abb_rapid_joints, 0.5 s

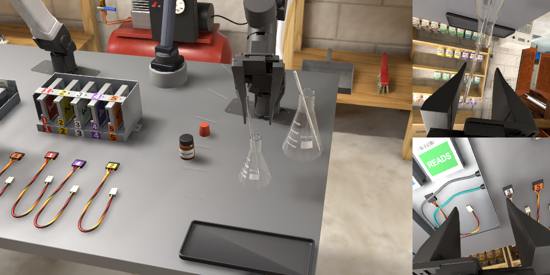R joints 0 27 71 83 88 0, 400 -293 119, -4 3 -100, 0 100 3, 75. L joints -11 -52 146 27 95 1, 299 360 144, 82 24 -52, -27 96 3, 45. Camera 1101 639 701, -73 -36 -58, -41 91 -3
T_ROB_R: MoveAbsJ [0.5,27.4,71.4,83.3,88.5,0.2], vmax, fine, tool0;
T_ROB_R: g_MoveTo 75.0;
T_ROB_L: MoveAbsJ [-11.2,-52.1,146.4,26.9,94.6,1.0], vmax, fine, tool0;
T_ROB_L: g_MoveTo 44.8;

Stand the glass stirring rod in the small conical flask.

T_ROB_L: MoveAbsJ [-10.9,-55.6,146.3,28.3,94.6,1.0], vmax, fine, tool0;
T_ROB_L: g_MoveTo 56.6;
